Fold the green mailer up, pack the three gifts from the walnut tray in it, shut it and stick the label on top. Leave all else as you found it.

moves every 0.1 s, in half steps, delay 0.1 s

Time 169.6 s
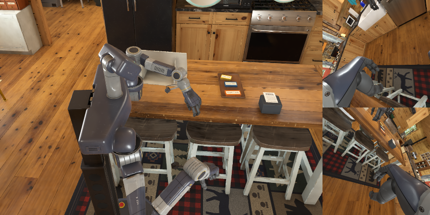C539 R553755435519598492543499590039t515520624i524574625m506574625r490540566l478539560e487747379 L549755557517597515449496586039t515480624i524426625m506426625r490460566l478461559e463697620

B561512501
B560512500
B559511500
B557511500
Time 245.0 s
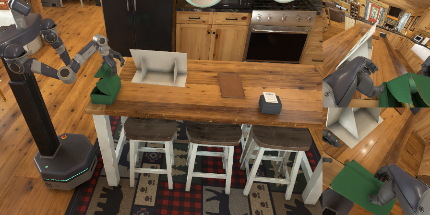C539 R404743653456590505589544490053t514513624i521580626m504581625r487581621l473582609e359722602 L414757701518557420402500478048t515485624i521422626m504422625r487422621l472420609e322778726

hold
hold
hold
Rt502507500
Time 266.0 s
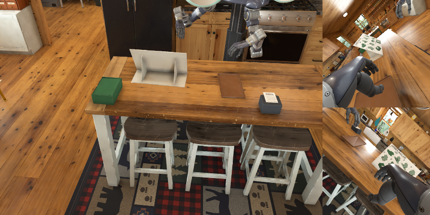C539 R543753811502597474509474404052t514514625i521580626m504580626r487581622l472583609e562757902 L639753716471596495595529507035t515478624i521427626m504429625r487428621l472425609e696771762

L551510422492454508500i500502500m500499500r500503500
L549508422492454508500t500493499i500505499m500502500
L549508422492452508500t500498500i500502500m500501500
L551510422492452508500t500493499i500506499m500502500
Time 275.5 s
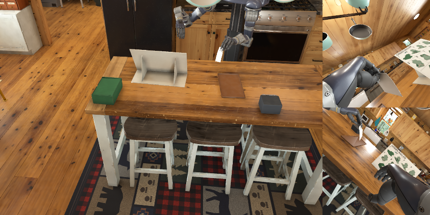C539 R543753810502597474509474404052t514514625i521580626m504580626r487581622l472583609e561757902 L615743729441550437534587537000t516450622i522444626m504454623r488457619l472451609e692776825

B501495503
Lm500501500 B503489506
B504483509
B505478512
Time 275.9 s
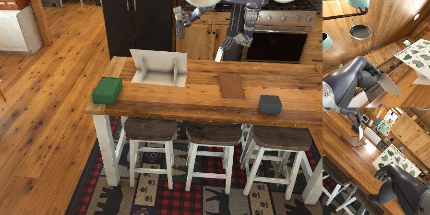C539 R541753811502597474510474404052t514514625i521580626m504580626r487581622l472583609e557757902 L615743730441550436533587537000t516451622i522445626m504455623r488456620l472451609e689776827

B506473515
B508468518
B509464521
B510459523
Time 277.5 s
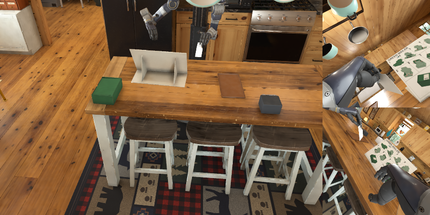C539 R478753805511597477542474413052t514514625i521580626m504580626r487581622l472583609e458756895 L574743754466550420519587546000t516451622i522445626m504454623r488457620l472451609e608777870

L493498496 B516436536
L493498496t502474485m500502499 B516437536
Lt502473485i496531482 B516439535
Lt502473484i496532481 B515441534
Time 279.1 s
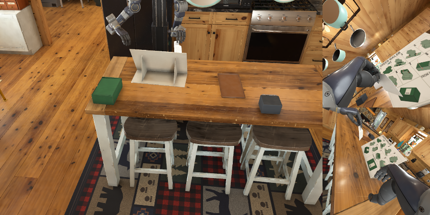C539 R423753781518597481567474431052t514514625i521580626m504580626r487581622l472583609e380756863 L531743763493550414504587550000t516450622i522445626m504454623r488457619l472451609e530777884

B500497502
B499496503
B498491506
Lt503471483m500503499 B497485511
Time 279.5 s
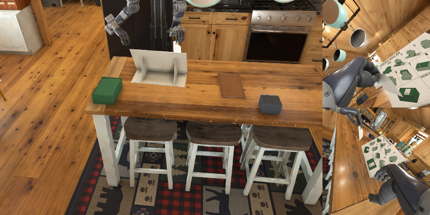C539 R423753781518597481568474431052t514514625i521580626m504580626r487581622l472583609e378756862 L531743763494550414503587550000t516450622i522445626m504454623r488457619l472451609e528777885

L490498494500502500500 B496479516
B495473521
B493468524
L494500493 B492463528
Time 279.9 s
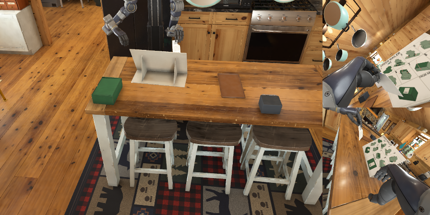C539 R419753780519597482572474435052t514514625i521580626m504580626r487581622l472583609e368756858 L527743768498550413501587550000t515451622i522445626m504454623r488457619l472451609e517777890

B492458532
B492453536
B491449539
B490445541
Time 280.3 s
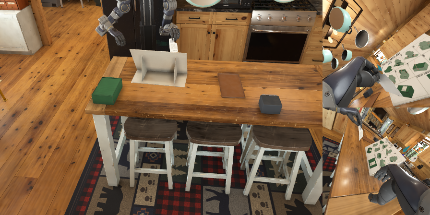C539 R411753778520597484578474443052t514514625i521580626m504580626r487581622l472583609e352756850 L520743778507550414496587550000t516451622i522445626m504454623r488457619l472451609e497777897

B489442544
B489439546
B489437548
B489435549
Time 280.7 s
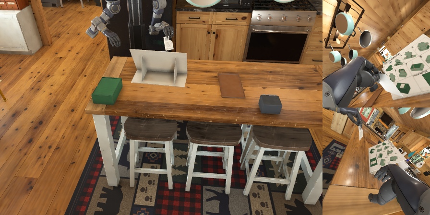C539 R401753775522597487584474452052t514514625i521580626m504580626r487581622l472583609e337756841 L510743787517550415490587549000t516451622i522445626m504454623r488457619l472451609e476777903

B488433550
B488432551
B488433551
B492432554
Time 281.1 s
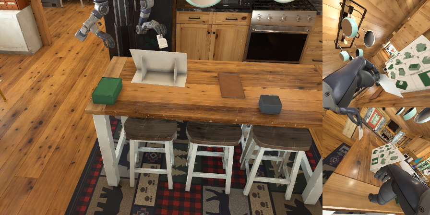C539 R389753769524597491591475467052t514514625i521580626m504580626r487581622l472583609e311757822 L494743799530550419482587547000t516451622i522445626m504454623r488457619l472451609e436776909

Lm501501499 B492433553
B489435549
B488437546
B488440544
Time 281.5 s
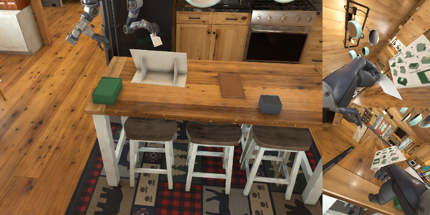C539 R380753761525597494594474480052t514514625i521580626m504580626r487581622l472583609e298757808 L480743806542550424476587544000t516450622i522445626m504454623r488457619l472451609e410775908

B488444542
B489448540
B491451538
B492455535
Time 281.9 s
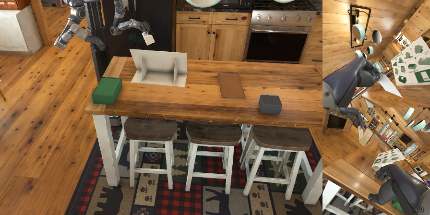C539 R372753753526597498596474494052t514514625i521580626m504580626r487581622l472583609e284756782 L464743812552550431470587540000t516450622i522445626m505453623r488457619l472451609e380777900

B492459531
R496500499 B492464526
B493469523
B495475519
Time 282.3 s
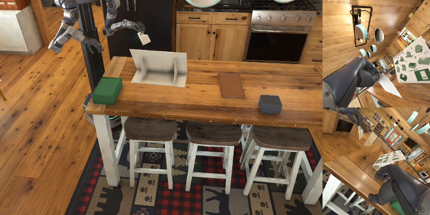C539 R366753748526597500597474502052t514514625i521580626m504580626r487581622l472583609e278756772 L453743814558550436467587537000t516450622i522445626m505453623r488457619l472451609e366777896

B498480515
B500485510
L502504508 B500492504
L503504503500498500500 B501498500
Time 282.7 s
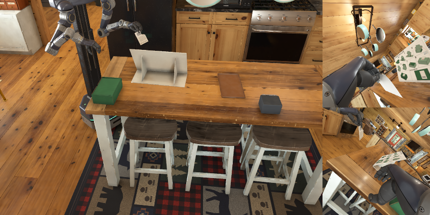C539 R365753745526597501596474507052t514514625i521580626m504580626r487581622l472583609e274756764 L448743815561550438465587535000t516450622i522445626m505453623r488457619l472451609e355776893

B501498501
B502493503
B503487506
Lt504471482m500501500 B505482509
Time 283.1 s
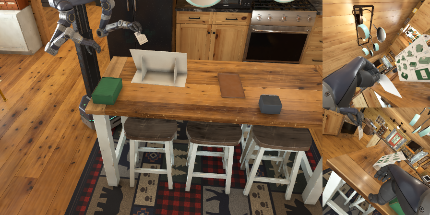C539 R365753743526597501596474507052t514514625i521580626m504580626r487581622l472583609e274756761 L448743814562550439464587535000t516450622i522445626m505453623r488457619l472451609e353776890

B505476513
B506471515
L503500487 B507466517
L501498487 B509462518
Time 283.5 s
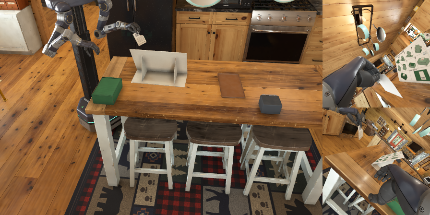C539 R363753736526597502596474510052t514514625i521580626m504580626r487581622l472583609e272756752 L444743810564550441463587534000t516450622i522445626m504453624r488457619l472451609e348776883

B510458520
B511454522
B513451524
B514448525
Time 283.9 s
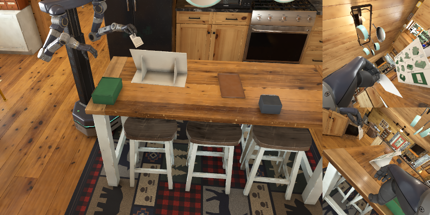C539 R361753720525597504595474517052t514514625i521580626m504580626r487581622l472583609e269756727 L437743799568550446461587531000t516450622i522445626m504453624r488457619l472451609e335777863

B515445527
L504500493 B516442528
B517440530
B517438531
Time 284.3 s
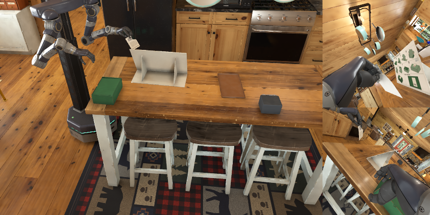C539 R360753700525597506593474524052t514514625i521580626m504580626r487581622l472583609e268756699 L429743785572550452459587528000t516450622i522445626m504453624r488457619l472451609e322777841

B518437532
B519436532
L504502505 B519435532
B519434533
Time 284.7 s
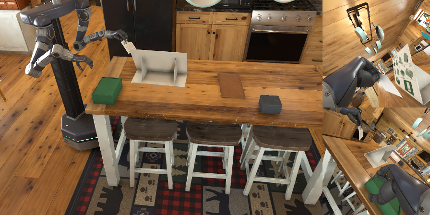C539 R360753681525597509591474532052t514514625i521580626m504580626r487581622l472583609e268756676 L422743771576550458457587524000t516450622i522445626m504453624r488457619l472451609e312776822

L504504501 B519433533
B518433532
B518434532
B518436531
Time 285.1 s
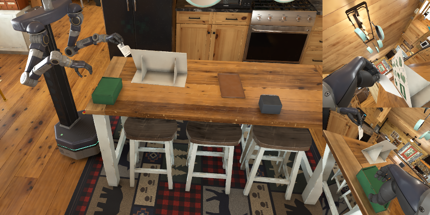C539 R364753656523597511587474542052t514514625i521580626m504580626r487581622l472583609e274756637 L415743753580550466454587519000t516450622i522445626m504453624r488457619l472451609e299776787

B517437530
B515438529
B514439528
L504500493 B514442526
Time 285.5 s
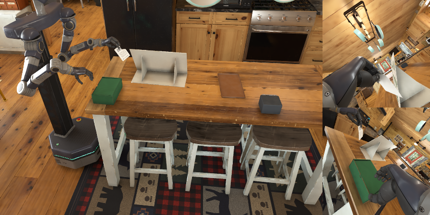C539 R370753636522597513583474550052t514514625i521580626m504580626r487581622l472583609e282756608 L412743737583550474452587515000t516450622i522445626m504453624r488457619l472451609e293777760

B513445525
L508500498 B512448524
B512452523
L508500498 B511456521
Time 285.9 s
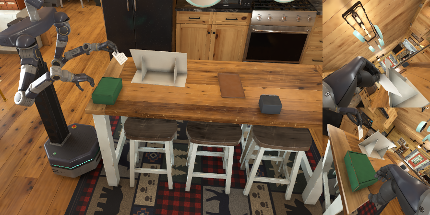C539 R375753618521597515578474556052t514514625i521580626m504580626r487581622l472583609e289756585 L409743722585550481451587511000t516450622i522445626m504453624r488457619l472451609e290777736

B510460519
B509463518
B508468516
B507472513
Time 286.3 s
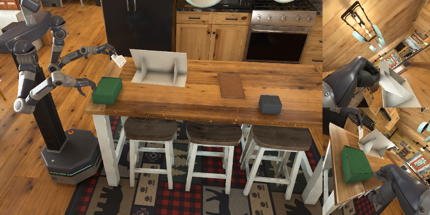C539 R380753605520597516575474561052t514514625i521580626m504580626r487581622l472583609e296756568 L409743711585550486451587509000t516450622i522445626m504453624r488457619l472451609e288777720

B506477510
B505482509
B503487507
B502492504
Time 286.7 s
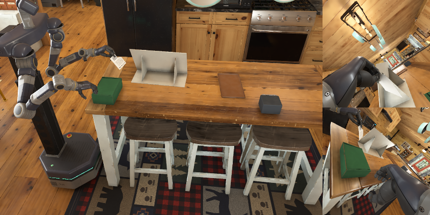C539 R384753599520597517573474563052t514514625i521580626m504580626r487581622l472583609e300756560 L408743705586550488451587507000t516450622i522445626m504453624r488457619l472451609e288777711

hold
hold
hold
Le470488504
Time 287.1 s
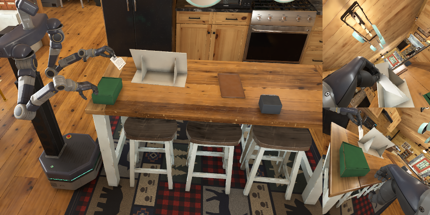C539 R384753598520597517573474563052t514514625i521580626m504580626r487581622l472583609e300756559 L408743705586550489451587507000t516450622i522445626m504453624r488457619l472451609e288777711

R504504499 L505502496e467490517
Le468490528
R504502501 Le467490530
L504502499t505470482m500500501e467488530
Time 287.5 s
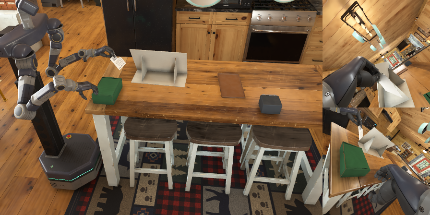C539 R384753598520597517573474563052t514514625i521580626m504580626r487581622l472583609e300756560 L408743705586550489451587507000t516450622i522445626m504453624r488457619l472451609e288777714

Le467488530
L504502499e467488532
Le467488532
Le467486532
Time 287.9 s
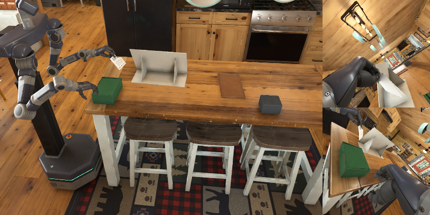C539 R384753598520597517573474563052t514514625i521580626m504580626r487581622l472583609e300756560 L408743705586550488451587507000t516450622i522445626m504453624r488457619l472451609e288777721

Le468486534
Le468486536
L505504503e469486538
L505504505e471484537
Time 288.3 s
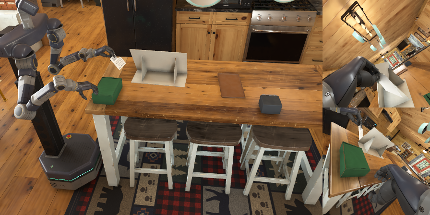C539 R384753598520597517573474563052t514514625i521580626m504580626r487581622l472583609e300756560 L408743704586550489451587506000t516450622i522445626m504453624r488457619l472451609e289777728

Le473484539
L507502504500498500500e476484540
Le476482542
Le479482545
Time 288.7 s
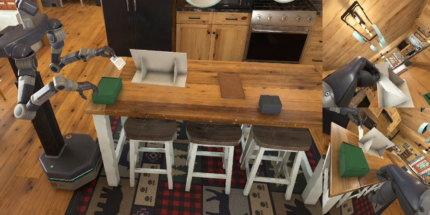C539 R384753598520597517573474563052t514514625i521580626m504580626r487581622l472583609e300756560 L408743705586550489451587506000t516450622i522445626m504453624r488457619l472451609e290776734

Le482482547
Le483480550
L509498504e486478554
Le489476557
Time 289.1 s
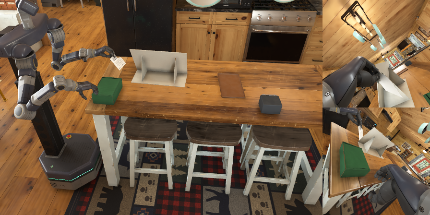C539 R384753598520597517573474563052t514514625i521580626m504580626r487581622l472583609e300756560 L408743705586550489451587506000t516450622i522445626m504453624r488457619l472451609e292775742

Le492474560
L504500493498496501500e494478547
L492504465487480504500e501500502
L481502441474466505500e516518462
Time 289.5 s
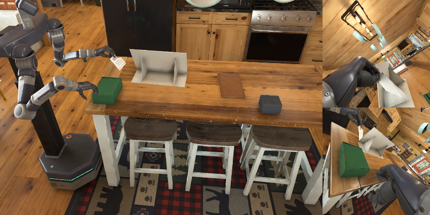C539 R384753599520597517573474563052t514514625i521580626m504580626r487581622l472583609e300756560 L408744703586550491450586503000t516450622i522445626m504453624r488457619l472451609e296774746

R506502498 L476496428468460505500e540528441
R509504502499496502500 L473500418466458505500
R513504511495492505500 L476504413466458505500m500502500
R518504520494488508500 L478506413471462506500
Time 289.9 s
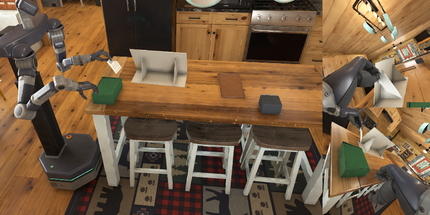C539 R385753599518597516572476565052t514514625i521580626m504580626r487581622l472583609e303755558 L401743687585552504452581467000t515450622i522445626m504453624r488457619l472451609e308781725

R525506528493482510500 L482508414477472506500
R531508535489478513500 L487508416485482504500
R535508544486474516500 L493510421492490502500e512490430
R541508551483468519500 L498516426e501488446
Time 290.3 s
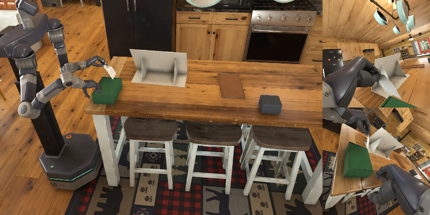C539 R389755605508599511563487576052t514514625i521580626m504580626r487581622l472583609e317747555 L397744669583555511458573446000t515450622i522446626m504453625r488457619l472451609e316780705

R547510557481464522500 L501522429
R551512565479460522500 L506528432
R545510556483466519500 L508526446t506471482m501502499
R525504530493482510500 L505514472
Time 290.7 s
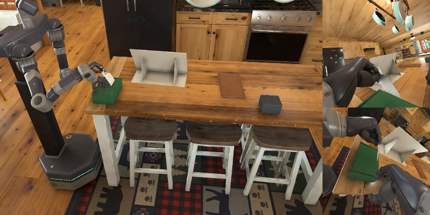C539 R398756617490599495540508591052t514514625i521580626m504580626r487581622l472583609e341734560 L397749654582556512459573446000t515450622i522446626m504453625r488457619l472451609e318777695

R508502508
hold
hold
hold
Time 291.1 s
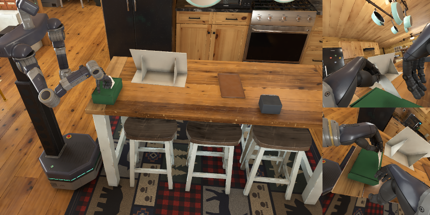C539 R399756619488599493536511593052t514514625i521580626m504580626r487581622l472583609e342733561 L397749652582556512458573446000t516450622i522445626m504453625r488457619l472451609e318777695

L507504502
R509504504 L506502500
R509502504
L504502499
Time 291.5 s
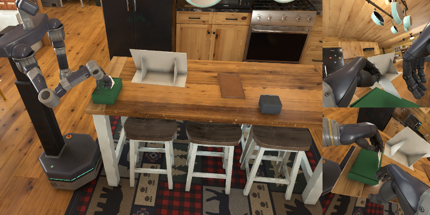C539 R399757619488599493536511593052t514514625i521580626m504580626r487581622l472583609e343733561 L397749652582556511458573446000t516450622i522445626m504453625r488457619l472451609e318777695

hold
hold
L508512498
L513520496
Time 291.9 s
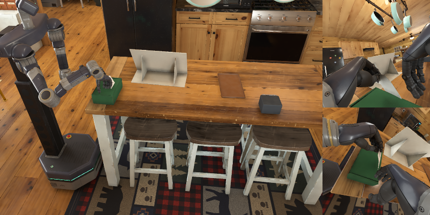C539 R399756619488599493536510593052t514514625i521580626m504580626r487581622l472583609e343733561 L398750651582556511458573446000t516450622i522445626m504453625r488457619l472451609e318777695

L512526497
R506504507 L504528499
R509508526e495498495 L488532501
R516516551e507498504 L474534505
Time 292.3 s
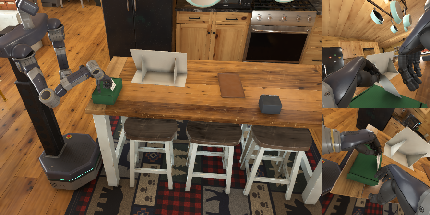C539 R400757620488599494536510593052t514514625i521580626m504580626r487581622l472583609e343733561 L398754651582556512458573446000t515450622i522445626m504453625r488457619l472451609e318777695

R522526579 L477534506
R526532594 L485530504
R526538586 L492526502
R520540565 L498522501
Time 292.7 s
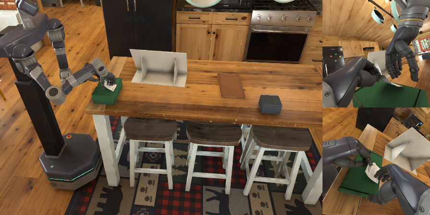C539 R404763639488599493536511593052t514514625i521580626m504580626r487581622l472583609e352734571 L393761652582556511458573446000t515450622i522446626m504453625r488457619l472451609e316779700

R512540534 L500514500
R507542510e483514490
R506546500 Li496534479m500503498
R506546498
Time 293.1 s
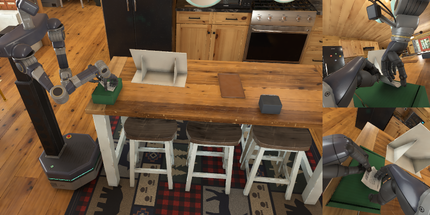C539 R405771643488599493536511593052t514514625i521580626m504580625r487581622l472583609e352737573 L393763652582556511458573446000t515450622i522446626m504453625r488457619l472451609e316779701

R504536499
Rm499504502
Rm499505502
Ri500504501m499506503
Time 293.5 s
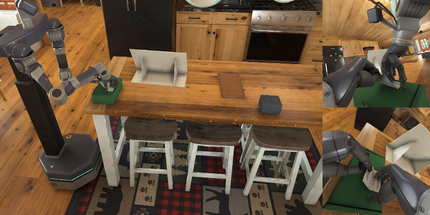C539 R405772644490599496536507593048t514514625i521578625m505577623r487580621l472583609e351739573 L393763652582556511458573446000t515450622i522445626m504453624r488457619l472451609e316779701

Ri500504500m499507503 Lt505477487i497526486
Ri500505500m499508503 L502498501504506499500t501492497i499509497m500501500
L501498504510514497500t500501500i500499500m500499500r500499500l500499500
Ri500505501m498509504 L501496504515520496500t500502500i500498500m500497500r500498500l500497500
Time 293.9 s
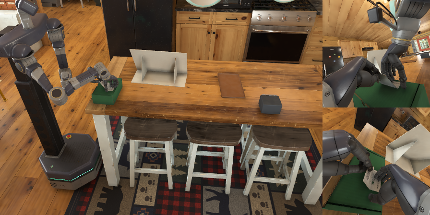C539 R405772644491600497536507593049t514514625i521578625m505577623r487581621l472583609e351739573 L392763652583555509456575450000t516450623i523444626m504453624r488457619l472451609e315779704

Ri500506501m498510504 L503494503520526497500t500503500i499498499m500496500r500496500l500496500
L505496503524530495500t499504499i500497499m500494500r499495500l500495500
Rm498511505 L504496501524532495500t499515500i500489499m500481502r499483502l499487500
Ri500507501m498512505 L504496499522530498500t498519501i499489500m500480502l500489500
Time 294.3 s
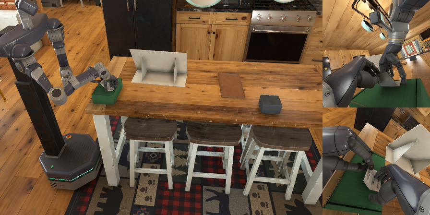C539 R405772644491600496536507593049t514514625i521578625m504577624r487581622l472583609e351739573 L393763653585553502450581469000t517455623i522441625m504451623r488453619l473446609e313781712

L503496497520530498500t498520501i499495500m500481501r500487502l500492500
Rm498514504 L505500496520528498500t501512501i499502500m500494500r500493501l500495500
Rm499514504 L508500500518526499500t501501501m500502500l500497500
R505532496i501505500m499514504 L510500499518524499500t501496501m500505501
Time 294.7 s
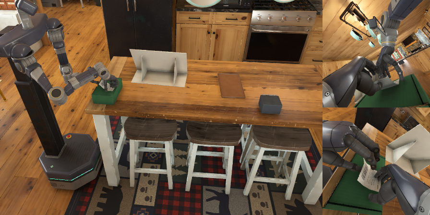C539 R405772644491600497536506593051t514514625i521581626m504578624r487581622l472583609e351739573 L392761652585552491447585496027t515475624i521435625m504432625r487436621l472434609e310781725

Rm499515504 L508502500516522500500
Ri501504499 L508504500511514501500m500502500
Rm499516504
hold
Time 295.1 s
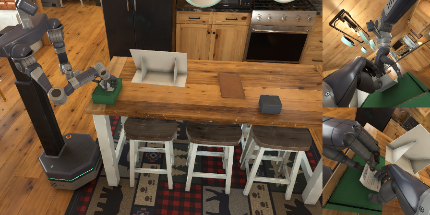C539 R405772644491600497536506593052t514514625i521584625m504578624r487581622l472583609e350739573 L392761652583553486447585508020t515471625i521436625m504435625r487435621l472433609e308780729

Ri500498500m499517505
Ri499496501m499518505
hold
Ri500497500 L506504498
